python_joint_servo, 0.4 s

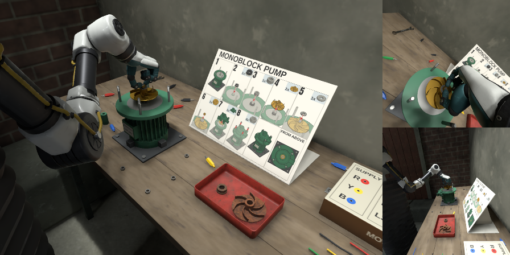R joints 17 13 97 -14 -88 45, 491 -381 201, 0 0 -100, 66 -75 0, 1, tips 18 35 105, 19 59 108, 6 44 64, -10 41 57, -21 41 52. Torso joints 443. Base. Camera -315 -439 592, 82 -9 -57, -12 -99 -1
arm.servo_j([0.290, 0.231, 1.701, -0.243, -1.543, 0.791])
arm.gripper.move(0.001)
arm.move_thumb(0.018, 0.035, 0.105)
arm.move_index(0.019, 0.059, 0.108)
arm.move_middle(0.006, 0.044, 0.064)
arm.move_ring(-0.010, 0.041, 0.057)
arm.move_little(-0.021, 0.041, 0.052)
torso.move(0.443)
base.move(0.000, 0.000, 0.000)

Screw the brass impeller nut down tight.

arm.servo_j([0.254, 0.285, 1.748, -0.110, -1.485, 0.657])
arm.gripper.move(0.004)
arm.move_thumb(0.019, 0.032, 0.106)
arm.move_index(0.019, 0.062, 0.108)
arm.move_middle(0.006, 0.043, 0.064)
arm.move_ring(-0.009, 0.041, 0.058)
arm.move_little(-0.022, 0.040, 0.053)
